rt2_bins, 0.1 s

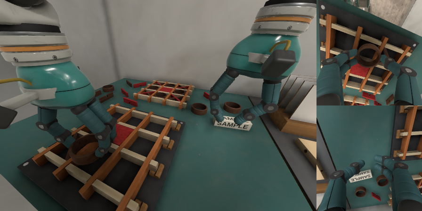R 419 -104 920, 2 9 -100, 25 96 9, 20, tips 0 -19 145, 12 18 147, -12 18 147. L 321 176 890, 2 0 -100, -6 100 0, 49, tips 0 33 145, 12 -34 147, -12 -33 146. Base. Head 10 30. Camera 197 15 1058, 85 15 -50, 17 -99 0

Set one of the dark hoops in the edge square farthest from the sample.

0 128 128 128 128 128 128 216 128 128 128 128 128 128 128 128 128 128 127 128 128 128 128 184 128 128 128 128 128 128 128 128 128 128 128 128 128 128
